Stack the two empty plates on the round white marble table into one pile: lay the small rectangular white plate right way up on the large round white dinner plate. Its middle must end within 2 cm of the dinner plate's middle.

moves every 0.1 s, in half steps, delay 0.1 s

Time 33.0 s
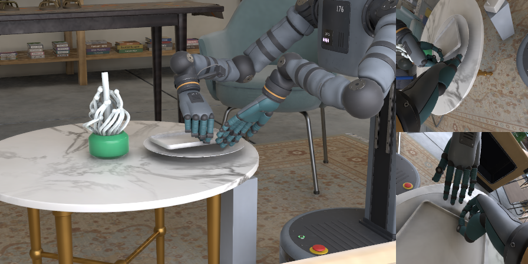C515 R498615655500600499538499407000t518537606i519551609m506546562r490543555l478542550e528579725 L531614636495594466572480434026t555396574i526360601m504350606r483355597l460378585e579571576

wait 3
R500502502
hold
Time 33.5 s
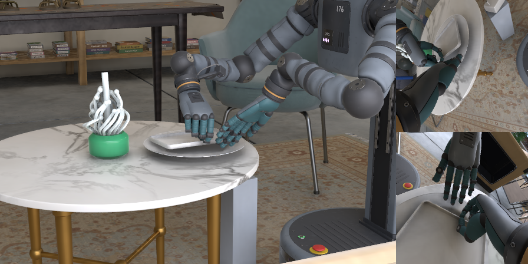C515 R498615655500600499538499407000t518537606i519551609m506546562r490543555l478542550e528579725 L531614636495594466572480434026t555396574i526360601m504350606r483355597l460378585e579571576

R500502500
hold
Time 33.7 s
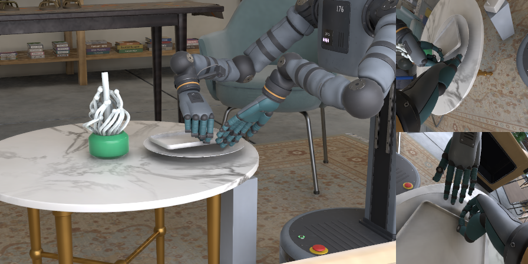C515 R498615655500600499537499407000t518537606i519551609m506546562r490543555l478542550e528579725 L531614636495594466572480434026t555396574i526360601m504350606r483355597l460378585e579571576

R500500500
hold
R502508500
R502516500
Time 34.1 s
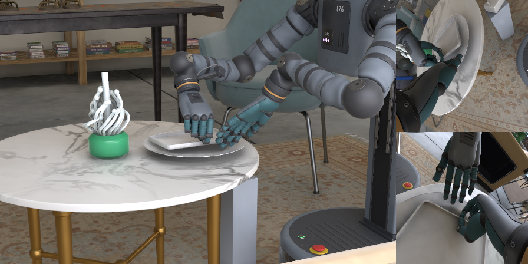C515 R498615655500600499537499407000t518537606i519551609m506546562r490543555l478542550e528580725 L531614636495594466572480434026t555396574i526360601m504350606r483355597l460378585e579571576

R502516500502500500500
R500514500
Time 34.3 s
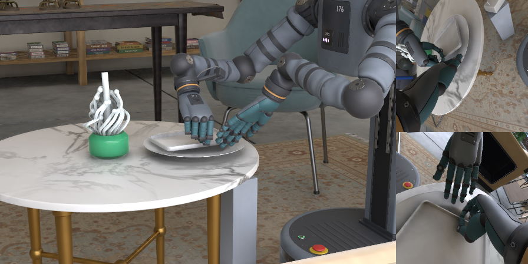C515 R498617655500600499538499407000t518537606i519551609m506546562r490543555l478542550e528580725 L531614636495594466572480434026t555396574i526360601m504350606r483355597l460378585e579571576

hold
hold
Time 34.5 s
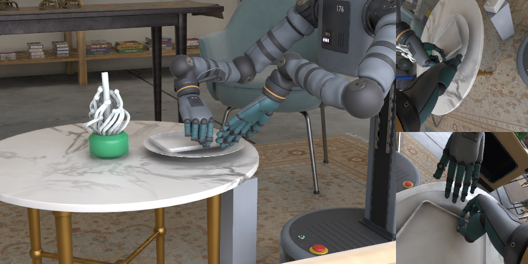C515 R498618655500600500537500407000t518537606i519552609m506546562r490543555l478542550e528580724 L531614636495594466572480434026t555396574i526360601m504350606r483355597l460378585e579571576

R502510500t501514491i503487491
Rt500505497i501495497
Rt500499500i500501500
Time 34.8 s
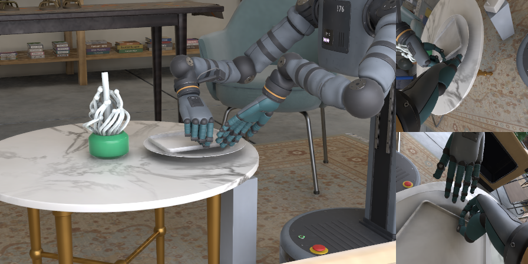C515 R498618655500600500537500407000t517537606i519551608m506546562r490543555l478542550e528580724 L531614636495594466572480434026t555396574i526360601m504350606r483355597l460378585e579571576

Rt500499500
Rt500498501i500502501
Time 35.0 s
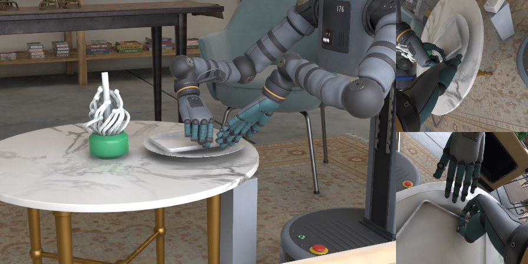C515 R498618655500600500537500407000t517536605i519552608m506546562r490543555l478542550e528580724 L531614636495594466572480434026t555396574i526360601m504350606r483355597l460378585e579571576

Rt500497501i499503501
Rt500494501i499508500m500499502r500499502l500499501
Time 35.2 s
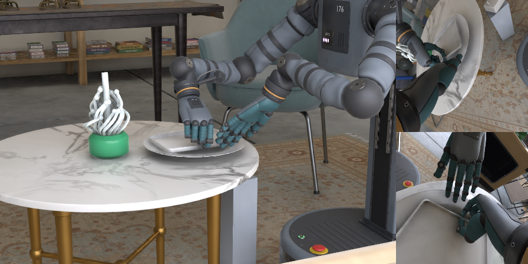C515 R498619655500600500537500407000t517535606i519553609m506546562r490543555l478542550e528580724 L531614636495594466572480434026t555396574i526360601m504350606r483355597l460378585e579571576

Rt500488501i499513499m500498506r500499504l501497503
Rt500487501i499511499m500498507r500498507l500499504
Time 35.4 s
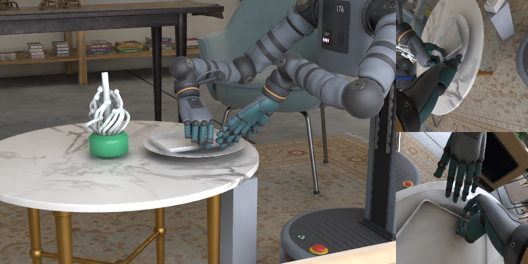C515 R498619655500600500537500407008t517529606i518561609m506544565r490542557l478541552e529580724 L531614636495594466572480434026t555396574i526360601m504350606r483355597l460378585e579571576

Rt500489501i499506499m500499507l501498504
Rt500494500m500500506r500500502l501499505
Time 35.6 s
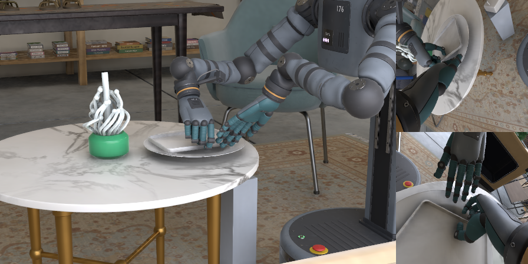C515 R498619655500600500537500407018t517522607i517566608m506543569r490541562l478540554e528580724 L531614636495594466572480434026t555396574i526360601m504350606r483355597l460378585e579571576

Rr500500502
R500500502m500500503r500500502l500501503
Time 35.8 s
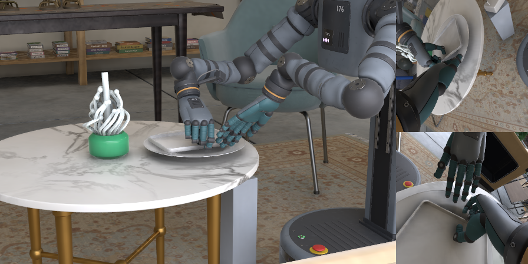C515 R498619655500600500537500407021t517519606i517567608m506543573r490541562l479539557e528580724 L531614636495594466572480434026t555396574i526360601m504350606r483355597l460378585e579571576

R500490502t499501500l500500502
R502478500t499503500r500500502
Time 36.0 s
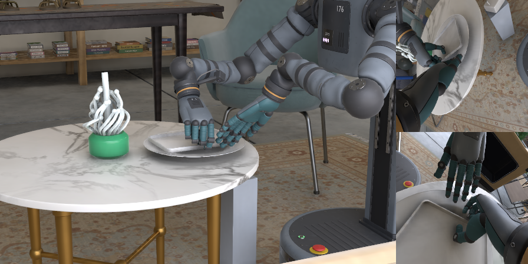C515 R498618655500600500537500407021t517519606i517567608m506543574r490541564l479539559e528580725 L531614636495594466572480434026t555396574i526360601m504350606r483355597l460378585e579571576

R510464504t500506500
R518450512t501506500
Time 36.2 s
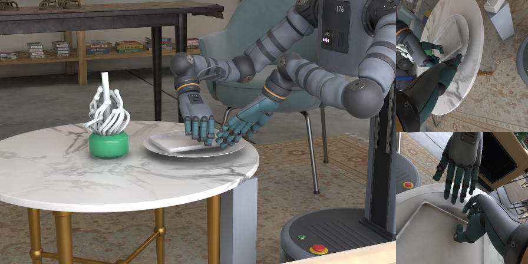C515 R499615655500600500537500407019t516521606i517567608m506543574r490541565l479539559e528580725 L531614636495594466572480434026t555396574i526360601m504350606r483355597l460378585e579571576

R528442522t501505500r500500501
R542438529
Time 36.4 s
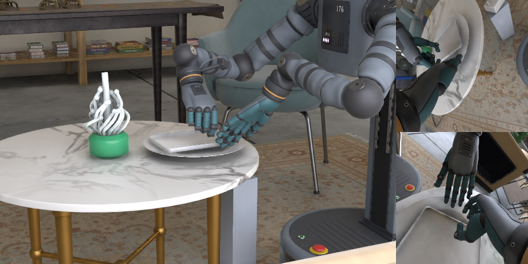C515 R502607658500600500537500407014t517526606i517567608m506543574r490541566l479539559e528578729 L531614636495594466572480434026t555396574i526360601m504350606r483355597l460378585e579571576

R555440537
R563444543
